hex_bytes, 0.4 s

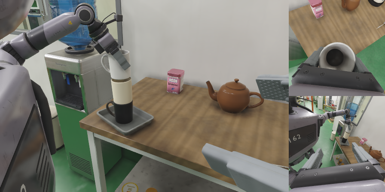R 102 114 173, -55 27 79, 68 -41 61, 94. L -85 231 756, 52 84 16, 35 -3 -94, 84. Camera 488, 0 44 90, 100 1 0

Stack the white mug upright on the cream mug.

8008008008008008000007B77F886B8057F97F146D
